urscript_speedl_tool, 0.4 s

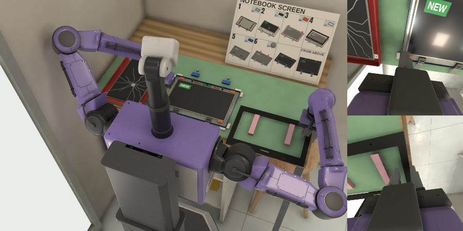R 436 1184 822, -1 100 0, 92 1 -39, 29. L -110 1164 1047, 0 100 0, 92 0 -39, 0. Base. Camera 1228, -5 78 62, 100 6 0

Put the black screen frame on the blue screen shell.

speedl(in_tool([-0.001, 0.001, 0.001, 0.00, 0.00, 0.00]), a=5) # right
rq_move(176) # right
speedl(in_tool([0.000, 0.000, 0.000, 0.00, 0.00, 0.00]), a=5) # left
rq_move(254) # left
set_base([0.000, 0.000, 0.000])
